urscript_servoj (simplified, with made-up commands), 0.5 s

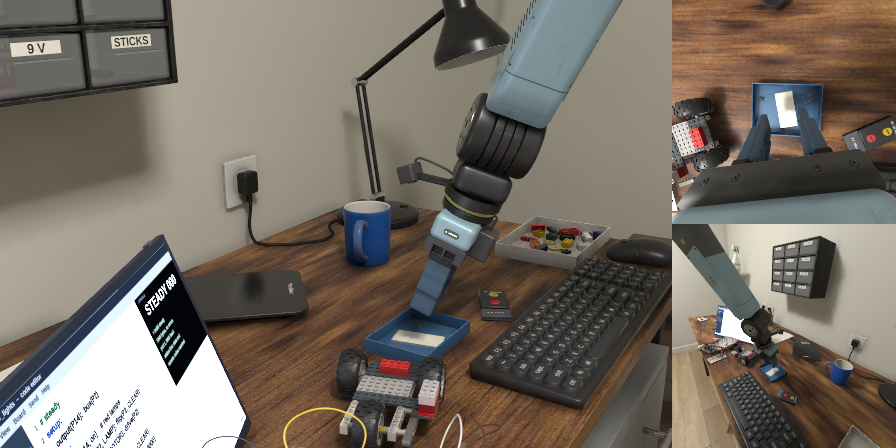R joints -57 37 -22 114 63 21 107, 648 448 818, 19 31 -93, 84 -54 -1, 40. Camera -183 699 1180, 94 -15 -29, -17 -99 -3
servoj([-1.0026, 0.6418, -0.3763, 1.9924, 1.1071, 0.3597, 1.8648])
rq_move(147)

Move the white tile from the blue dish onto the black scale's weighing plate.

servoj([-1.0145, 0.6525, -0.3875, 1.9848, 1.0996, 0.3548, 1.8813])
